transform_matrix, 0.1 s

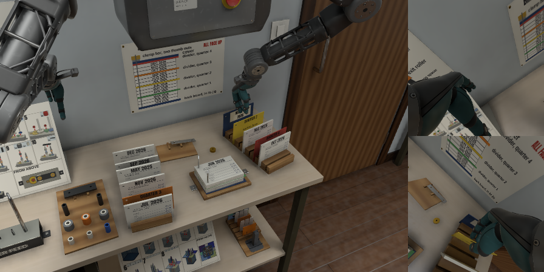R 198 -285 171, -27 -11 -96, 95 10 -28, 9, tips 15 35 125, 24 58 126, 6 59 125, -10 40 66. L 284 347 295, 0 0 -100, -100 0 0, 96, tips 15 12 123, 21 -106 124, 4 -106 125, -13 -107 122. Base. Camera -777 295 915, 73 -31 -61, -39 -92 0
right matrix: -0.127 0.955 -0.270 0.198 0.989 0.100 -0.111 -0.285 -0.079 -0.281 -0.957 0.171; gripper: 0.009; thumb: 0.015 0.035 0.125; index: 0.024 0.058 0.126; middle: 0.006 0.059 0.125; ring: -0.010 0.040 0.066
left matrix: 0.000 -1.000 0.000 0.284 -1.000 0.000 -0.001 0.347 0.001 0.000 -1.000 0.295; gripper: 0.096; thumb: 0.015 0.012 0.123; index: 0.021 -0.106 0.124; middle: 0.004 -0.106 0.125; ring: -0.013 -0.107 0.122
base: 0.000 0.000 0.000

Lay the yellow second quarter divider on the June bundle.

right matrix: -0.145 0.982 -0.121 0.208 0.989 0.141 -0.044 -0.313 -0.026 -0.127 -0.992 0.169
left matrix: 0.000 -1.000 0.000 0.284 -1.000 0.000 0.001 0.347 -0.001 0.000 -1.000 0.295
